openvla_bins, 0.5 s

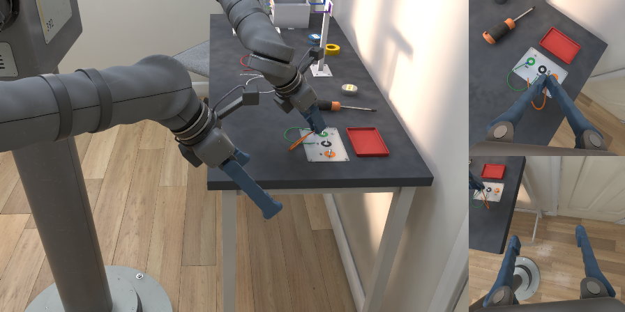R 35 46 785, 55 55 63, 34 55 -77, 124. L 197 -72 1094, 50 49 72, 49 52 -70, 0. Camera 655, 1 -81 -58

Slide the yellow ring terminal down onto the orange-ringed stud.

128 128 128 128 128 128 255 132 149 132 128 128 128 0
